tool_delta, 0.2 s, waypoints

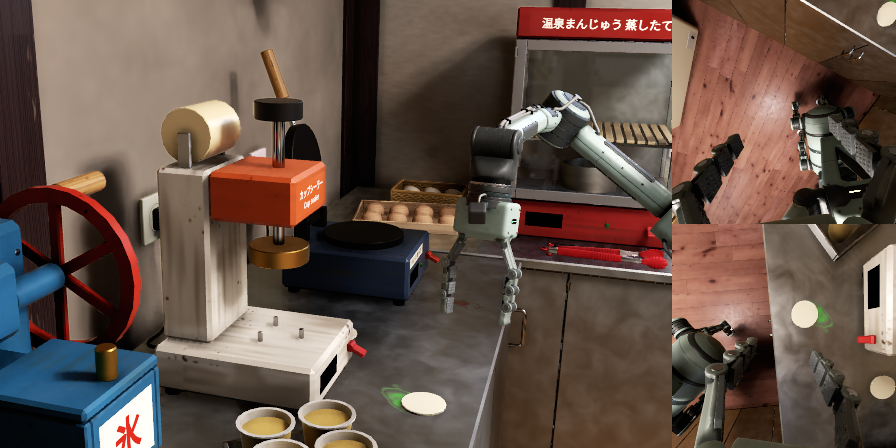R 212 427 1085, -10 98 -20, -83 3 56, 78. L 440 248 744, 0 100 0, -34 0 94, 116. Camera 563, 0 27 96, 100 -2 0

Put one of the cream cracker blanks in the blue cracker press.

R544535570501506487500 L500500500500500500500
